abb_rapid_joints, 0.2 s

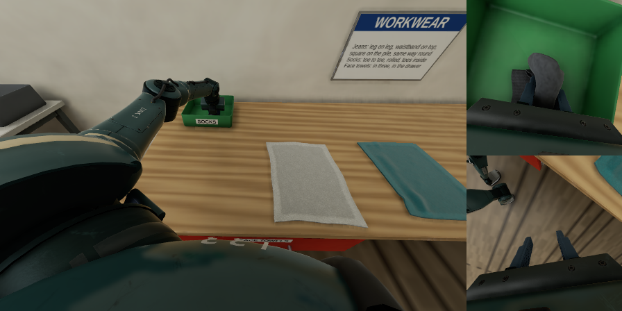R joints 102 77 -94 115 96 -96 -39, 384 -357 972, 1 0 -100, 98 -22 1, 48. L joints 86 39 -116 28 99 -48 27, 658 560 845, 38 29 -88, 56 -83 -3, 30. Torso joints 354. Base. Head 35 45. Camera 96 46 1284, 58 40 -71, 57 -82 0
T_ROB_R: MoveAbsJ [102.5,77.0,-94.2,115.4,95.6,-95.8,-38.9], vmax, fine, tool0;
T_ROB_R: g_MoveTo 48.2;
T_ROB_L: MoveAbsJ [85.8,39.4,-115.6,28.3,98.9,-48.2,27.4], vmax, fine, tool0;
T_ROB_L: g_MoveTo 29.9;
Set_torso [353.8];
Set_base [0.0,0.0,0.0];
Set_head [34.9,45.0];

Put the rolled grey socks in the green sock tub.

T_ROB_R: MoveAbsJ [102.5,77.0,-94.2,115.5,95.6,-95.9,-38.8], vmax, fine, tool0;
T_ROB_L: MoveAbsJ [85.4,42.3,-112.6,30.0,101.6,-47.0,25.1], vmax, fine, tool0;
T_ROB_L: g_MoveTo 29.5;
